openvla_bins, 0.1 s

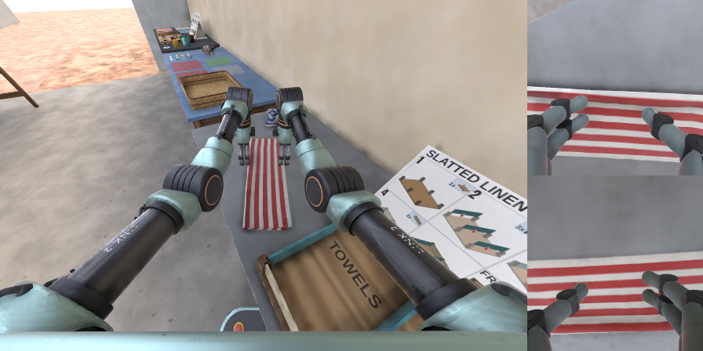R 78 -79 720, 0 67 75, -1 75 -67, 62, tips 0 -40 145, 12 39 147, -12 39 146. L -72 -80 719, 0 67 74, -1 -74 67, 61, tips 0 40 145, 12 -39 146, -12 -38 146. Base. Head 0 48. Camera 577, 0 -67 -74

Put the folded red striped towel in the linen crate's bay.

126 131 129 128 128 128 125 128 128 128 128 128 128 128 128 128 129 131 129 128 128 128 125 128 128 128 128 128 128 128 128 128 128 128 128 128 128
